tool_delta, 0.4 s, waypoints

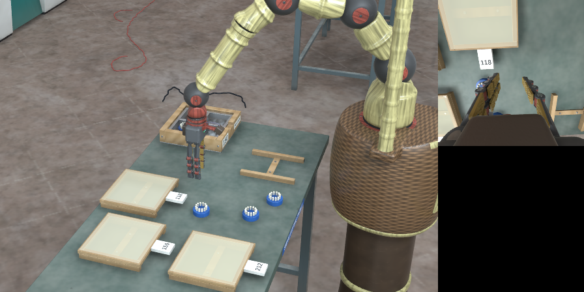R -72 1264 1990, 0 100 1, 33 -1 94, 56. Camera 1372, 0 51 86, 100 0 0

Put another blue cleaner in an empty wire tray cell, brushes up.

R451407517501500500500
